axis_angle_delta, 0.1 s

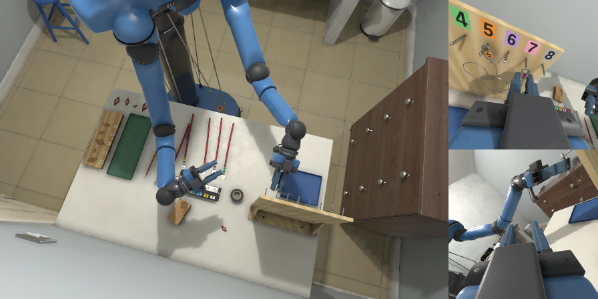R 555 -297 1083, 26 96 12, 81 -15 -57, 36. L 765 -189 1101, 43 -82 -38, -82 -53 20, 14. Base. Camera 749 -440 2101, -21 20 -96, 69 73 0

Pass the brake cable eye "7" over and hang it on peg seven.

right position: 0.0 0.0 0.0; rotation: -0.33 0.00 0.95 0.1
left position: 0.4 -0.9 -0.1; rotation: -0.59 -0.80 0.08 0.1; gripper: 0.8
base: 0.0 0.0 0.0
